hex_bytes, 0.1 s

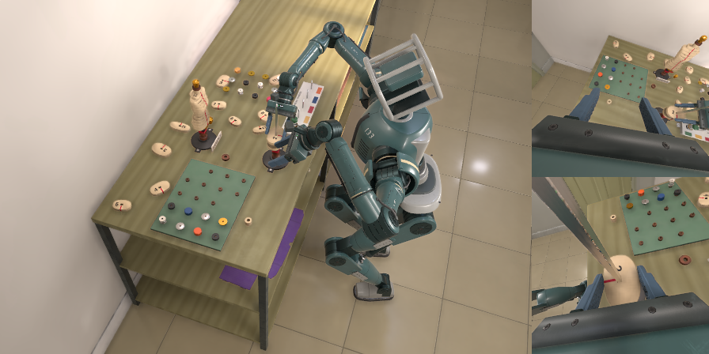R 35 1431 1360, -24 68 -69, -94 1 33, 58. L 29 1187 1041, -71 68 18, 25 0 97, 70. Base. Camera 1585, 0 78 62, 100 0 0

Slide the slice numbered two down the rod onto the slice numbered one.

7D380082A8008008008EF8008008008008008005D0800800800
